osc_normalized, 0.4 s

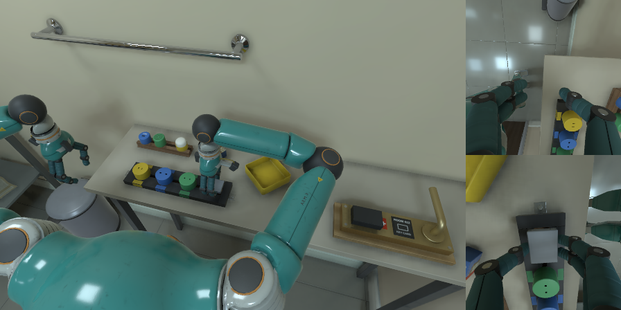R 391 -76 54, -2 1 -100, -99 12 2, 39, tips 0 -29 145, 12 28 147, -12 28 147. L 338 336 115, 1 0 -100, 99 -10 1, 50, tips 0 34 145, 12 -33 146, -12 -33 146. Base. Camera -41 -238 705, 65 14 -75, 18 -98 -4

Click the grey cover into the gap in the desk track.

[0.011, 0.007, -0.054, -0.014, -0.001, 0.021, 0.61, 0.000, 0.000, 0.000, 0.000, 0.000, 0.000, 0.000, 0.000, 0.000, 0.000, 0.000, 0.000, 0.000, 0.000, 0.000, 0.20, 0.000, 0.000, 0.000, 0.000, 0.000, 0.000, 0.000, 0.000, 0.000, 0.000, 0.000, 0.000]
